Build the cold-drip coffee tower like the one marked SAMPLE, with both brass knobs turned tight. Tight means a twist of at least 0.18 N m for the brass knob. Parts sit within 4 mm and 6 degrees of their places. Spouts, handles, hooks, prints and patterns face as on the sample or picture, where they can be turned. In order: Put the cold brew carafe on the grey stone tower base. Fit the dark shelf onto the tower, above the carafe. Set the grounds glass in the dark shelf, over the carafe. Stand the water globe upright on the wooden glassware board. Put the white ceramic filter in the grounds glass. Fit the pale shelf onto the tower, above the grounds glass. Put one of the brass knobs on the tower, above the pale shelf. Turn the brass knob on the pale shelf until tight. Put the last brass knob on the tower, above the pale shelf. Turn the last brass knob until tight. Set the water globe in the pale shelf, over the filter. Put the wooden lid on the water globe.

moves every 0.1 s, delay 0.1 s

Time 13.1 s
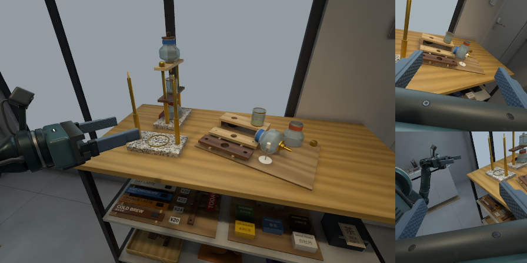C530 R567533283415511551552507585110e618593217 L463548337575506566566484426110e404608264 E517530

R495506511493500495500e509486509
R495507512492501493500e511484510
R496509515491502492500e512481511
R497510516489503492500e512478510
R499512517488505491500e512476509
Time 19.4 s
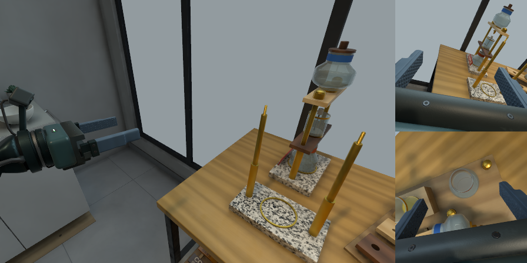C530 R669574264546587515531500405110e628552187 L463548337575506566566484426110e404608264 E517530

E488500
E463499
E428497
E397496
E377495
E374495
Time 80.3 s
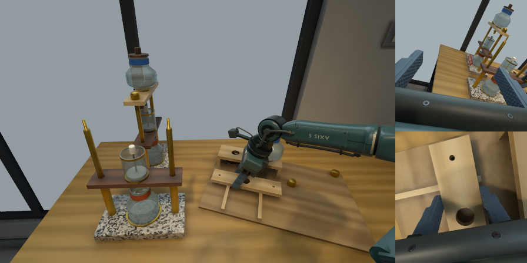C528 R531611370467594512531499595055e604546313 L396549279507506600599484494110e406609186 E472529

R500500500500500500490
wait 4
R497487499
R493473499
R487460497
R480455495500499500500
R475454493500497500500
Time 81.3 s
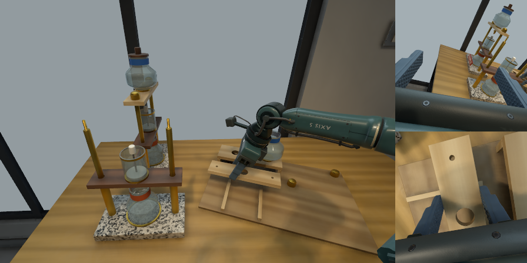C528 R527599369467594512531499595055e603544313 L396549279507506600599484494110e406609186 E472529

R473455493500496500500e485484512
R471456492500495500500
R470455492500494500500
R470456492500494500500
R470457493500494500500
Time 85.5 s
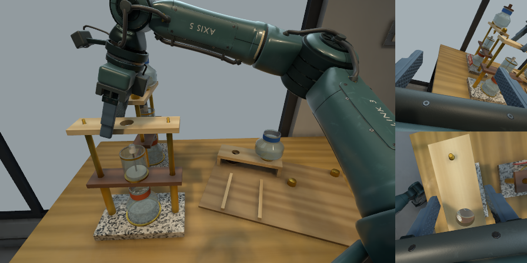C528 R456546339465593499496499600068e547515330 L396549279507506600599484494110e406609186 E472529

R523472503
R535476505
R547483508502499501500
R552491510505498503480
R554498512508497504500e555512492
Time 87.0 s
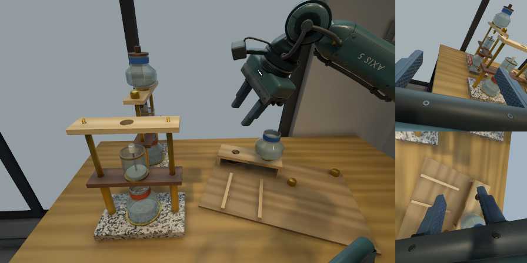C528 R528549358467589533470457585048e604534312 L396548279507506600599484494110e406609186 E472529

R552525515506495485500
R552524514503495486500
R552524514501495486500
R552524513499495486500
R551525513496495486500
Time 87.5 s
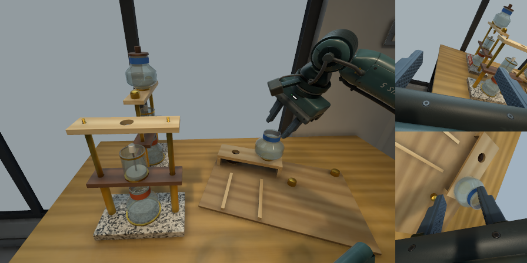C528 R555562365487592538451461578048e613543301 L396548279507506600599484494110e405609186 E472529

R551525513494494487500
R551525512492494489500
R551525512490493491500
R550526511490492493500
R548526511490492495500
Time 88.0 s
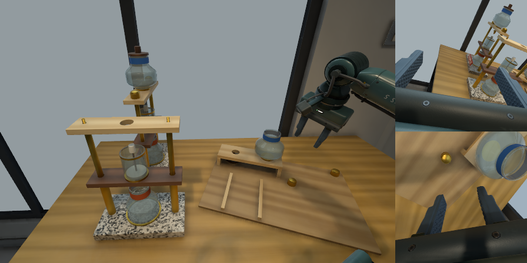C528 R582575372502597524437483575048e616545296 L396548279507506600599484494110e406609186 E472529

R548526511489493497500
R547526511489493499500
R546527511490494501500
R544530511492496502500
R541532511493497502500
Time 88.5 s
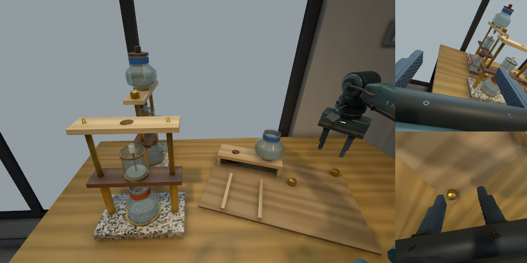C528 R607589377502600505427498569048e614545300 L396548279507506600599484494110e406609186 E472529

R532531509e489498516
R520526507e493497510 Le503498499
R510515504501500500500
hold
hold
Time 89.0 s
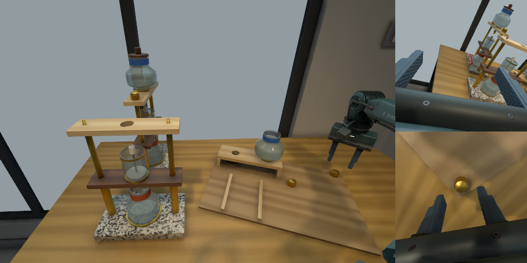C528 R620602380500600500426500567048e610545306 L396549279507506600599484494110e406609186 E472529

hold
R499510500
R499519500
R499524500
R499523500
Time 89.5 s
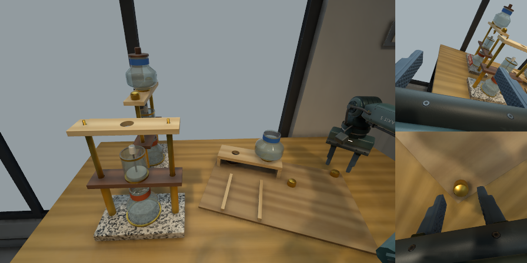C528 R620607380500600500426500567048e610546306 L396549279507506600599484494110e406609186 E472529

R500518500
R500512500
R500506500
hold
hold
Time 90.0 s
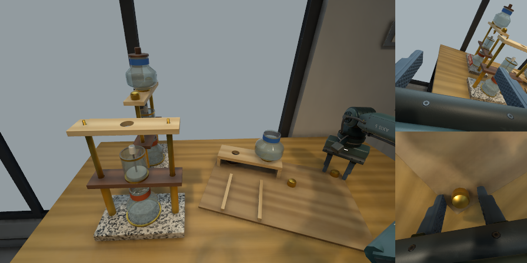C528 R619614381500600500426500567048e609547307 L396549279507506600599484494110e406609186 E472529

R500500500499500500460
R500500500499500500460
R500500500500500500460
R500500500500500500461
hold
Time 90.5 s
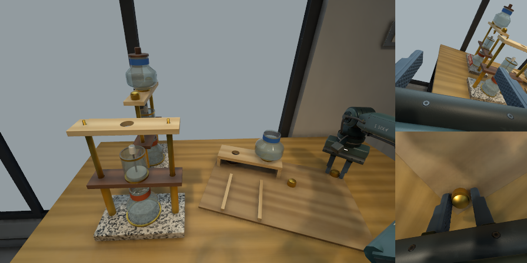C528 R619614380500600500426500567026e609547307 L396549279507506600599484494110e406609186 E472529

hold
hold
hold
R496486499
R490473498
R478464495502499499500
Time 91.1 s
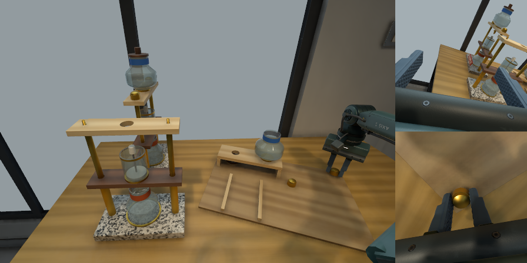C528 R618611380500600500426500567026e609547307 L396549279507506600599484494110e406609186 E472529

R467463493504498498500
R460464492506497497500
R457468491506495497500
R455471491507493497500
R454472492508491497500
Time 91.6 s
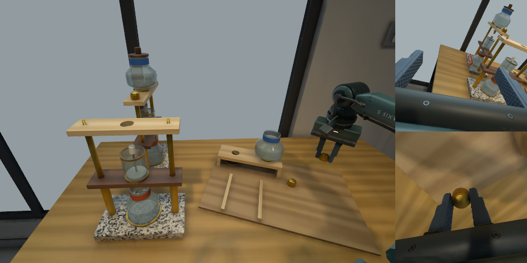C528 R600593377505599509422498563026e614546299 L396549279507506600599484494110e406609186 E472529

R453473492509489498500
R452473492509487498500
R452473492509487498500
R453474493509487498500
R451474494508487498500
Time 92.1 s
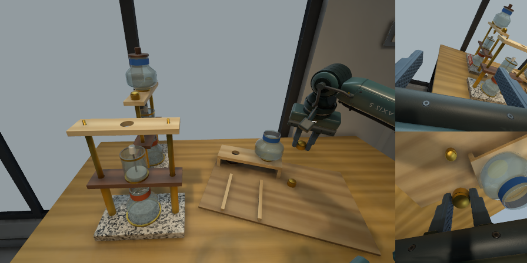C528 R575579372506596527411493545026e615545298 L396549279507506600599484494110e406609186 E472529

R451474494507487499500
R451475494506487500500
R450476493506486500500e485487518 Le499500500
R449476493504486500500e481483521
R449475494503487501500e480483521
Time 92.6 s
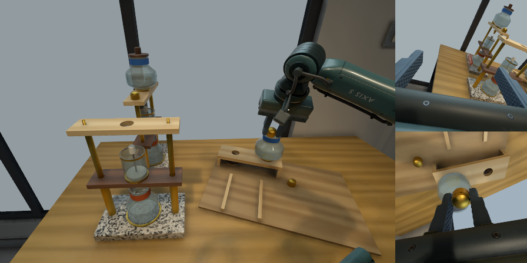C528 R549565369500592539403491521026e609541307 L396549279507506600599484494110e406609186 E472529

R449477494501487501500e475482523
R450477493500486501500e473481522
R449477492498486500500e469479522
R450477492497487500500
R450478492496487499500
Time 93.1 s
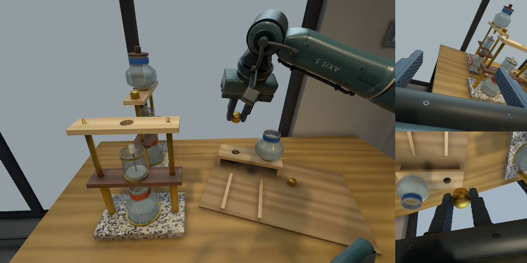C528 R522552365489592538401490496026e595530318 L396549279507506600599484494110e406609186 E472529

R449478491495486499500
R450479490494487498500
R450480488493487497500
R450482487493486495500
R450484486492486495500e446480506
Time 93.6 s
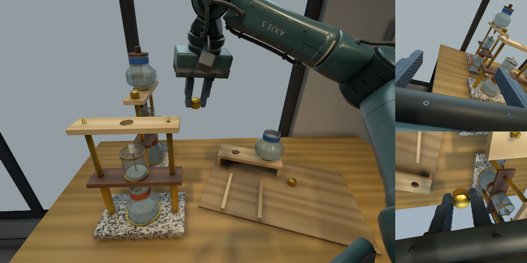C528 R496541360486596524404492474026e573520328 L396549279507506600599484494110e406609186 E472529

R449485484492487494500
R450487482492488494500e443480495
R451490481493489494500e442480490
R450491480493491494500e441481484
R451493479494494494500e440485480
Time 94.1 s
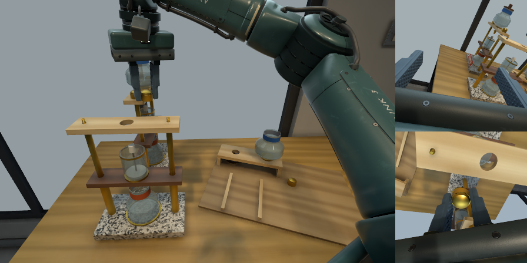C528 R469535350494600507412498453026e542509327 L396549279507506600599484494110e406609186 E472529

R451497479495496495500e439493477
R454503480497497497500
R458508482
R469512486500500499500
R481513491
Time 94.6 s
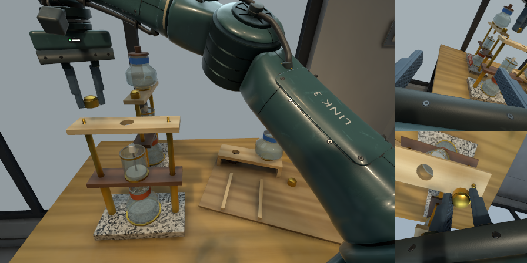C528 R446535340500600500414500448026e513507316 L396549279507506600599484494110e406609186 E472529

R491509496
hold
hold
hold
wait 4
R501503501
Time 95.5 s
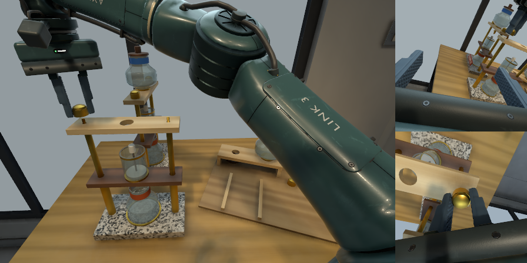C528 R442538338501600501414501449026e509509314 L396549279507506600599484494110e406609186 E472529

R501506501
R500508500
R500507499
R500504500
hold
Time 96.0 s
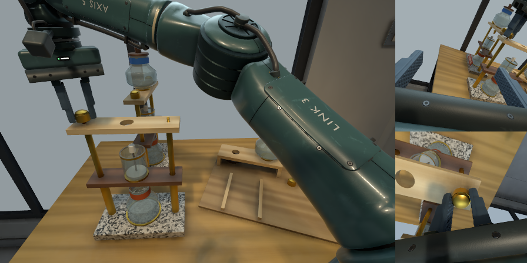C528 R442542338501600501414501448026e510510316 L396549279507506600599484494110e406609186 E472529

hold
R500501500
R500502500501504501500
R500502500501522501500
R501501500500543500500
R500501500500554500500
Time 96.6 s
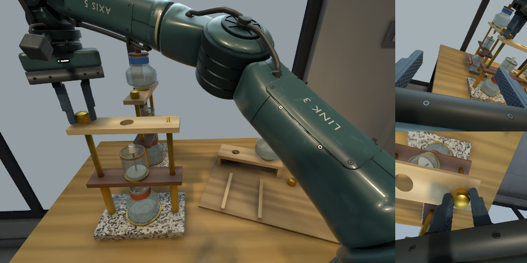C528 R442542338500600501409500460026e511510317 L396549279507506600599484494110e406609186 E472529

R500501500500556500500
R500501500500557500500
R500501500500556500500e502493496
R500501500500556500500
R500501500500556500500
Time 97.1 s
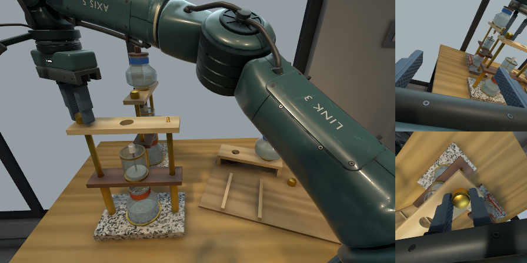C528 R442542338500600501417500555026e511508315 L396549279507506600599484494110e406609186 E472529

R500501500500556500500
R500501500500556500500
R500501501500556500500
R500501501500556500500
R500501501501557500500
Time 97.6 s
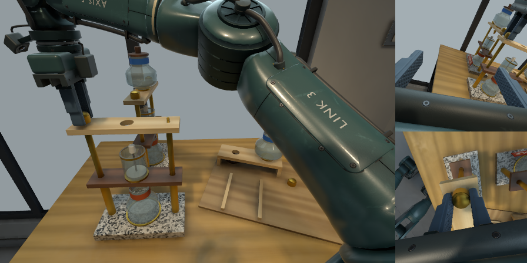C528 R442542338500600501503499600026e511506314 L396549279507506600599484494110e406609186 E472529

R500501501501557500500
R500501501500556500500e501493494
R500501501501556500500
R500501501501557500500
R500501501500556500500
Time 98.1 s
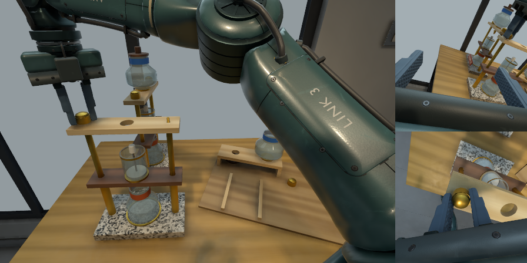C528 R442542338500600501587499550026e511503312 L396549279507506600599484494110e406609186 E472529

R500501501500556500500
R501501501500556500500
R501501501500556500500
R501501501500557500500
R501501501500557500500
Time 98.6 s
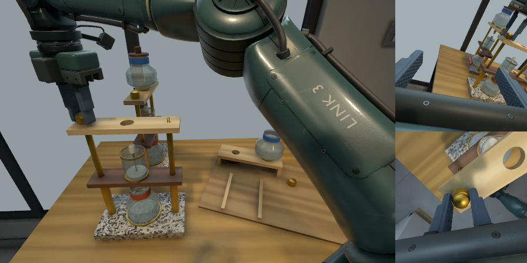C528 R442542338500600501588501453026e511501310 L396549279507506600599484494110e406609186 E472529

R501501501500556499500e497494492
R501501501500556499500
R501501501500552500500
R501501501500534500500
R501501501500513499500
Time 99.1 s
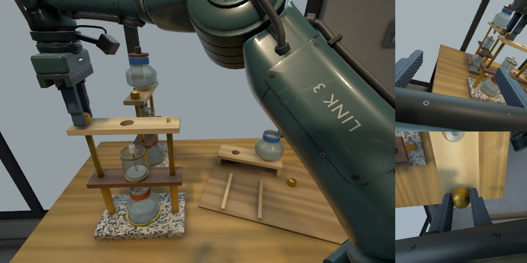C528 R442542338499600501508501400026e510498306 L396549279507506600599484494110e406609186 E472529

hold
hold
R501501501500500500510
hold
hold
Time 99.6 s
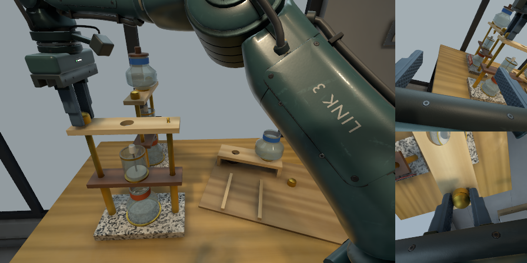C528 R442543338500600501496501400031e510498306 L396549279507506600599484494110e406609186 E472529

hold
R500500499500496500500
R500500499500477500500
R500500500500456500500
R499500500500445500500
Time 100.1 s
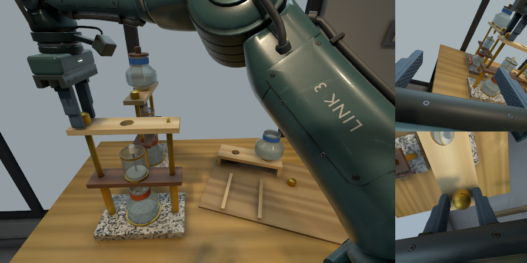C528 R442543338500600501508501400036e510498306 L396549279507506600599484494110e406609186 E472529

R500500500500445500500
R500500500500444500500
R500500500500444500500
R500500500500444500500e500503503
R500500500500444500500
